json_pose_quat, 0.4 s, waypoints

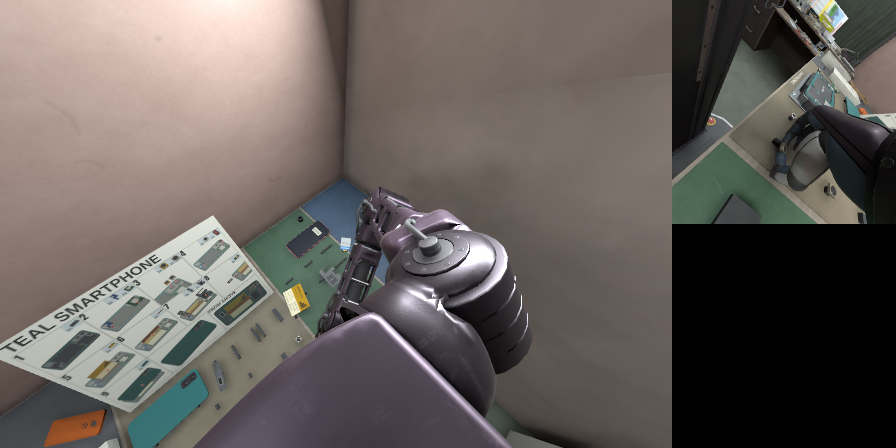R 141 -28 -2, 0 0 -100, -8 100 0, 5, tips 14 26 90, 15 50 91, 5 36 58, -8 34 52, -18 33 47. Base. Camera 101 -51 707, 40 -38 -84, -69 -72 0
{"arm": {"position": [0.141, -0.028, -0.002], "rotation": [0.001, 0.039, -0.999, 0.000], "gripper": 0.005, "thumb": [0.014, 0.026, 0.090], "index": [0.015, 0.050, 0.091], "middle": [0.005, 0.036, 0.058], "ring": [-0.008, 0.034, 0.052], "little": [-0.018, 0.033, 0.047]}, "base": [0.000, 0.000, 0.000]}

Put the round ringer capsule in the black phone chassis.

{"arm": {"position": [0.145, -0.028, -0.001], "rotation": [0.001, 0.043, -0.999, 0.000], "gripper": 0.002, "thumb": [0.014, 0.027, 0.090], "index": [0.015, 0.049, 0.090], "ring": [-0.008, 0.034, 0.051]}}
